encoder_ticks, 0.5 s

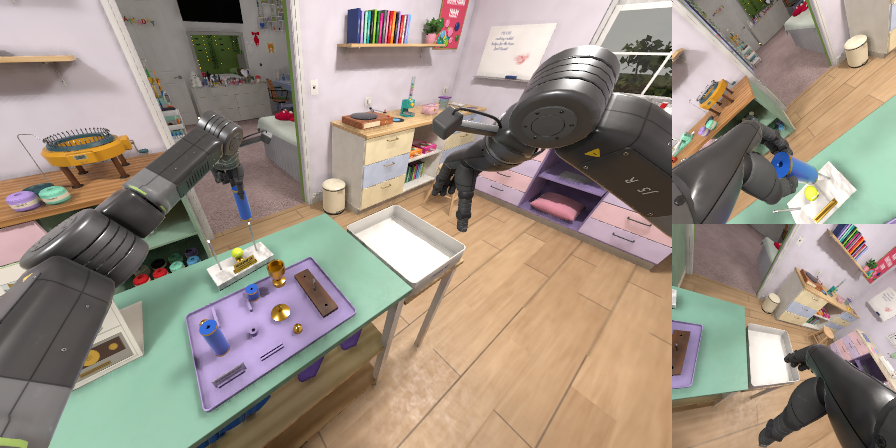R joints 98 50 -63 113 -106 100 -123, 458 -211 380, 0 0 -100, 100 0 0, 96, tips 15 -12 123, 21 106 124, 4 106 125, -13 107 122, -28 104 102. L joints 88 25 -64 51 43 -85 51, 692 290 275, -1 0 -100, -86 -52 1, 27, tips 15 -24 124, 24 -64 125, 7 -66 125, -10 -42 56, -22 -42 51. Torso joints 334. Base. Head 0 37. Camera 88 0 620, 79 1 -61, 1 -100 0
3157,2621,1337,3334,838,3186,644,96,15,-12,123,21,106,124,4,106,125,-13,107,122,-28,104,102,3051,2333,1316,2631,2538,1086,2626,27,15,-24,124,24,-64,125,7,-66,125,-10,-42,56,-22,-42,51,334,0,0,2048,2052,2464

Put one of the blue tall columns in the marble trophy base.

3157,2621,1337,3334,838,3186,644,96,15,-12,123,21,106,124,4,106,125,-13,107,122,-28,104,102,3040,2327,1317,2613,2532,1114,2619,12,18,-46,118,22,-53,122,6,-57,122,-10,-42,56,-21,-42,51,334,0,0,2048,2052,2464
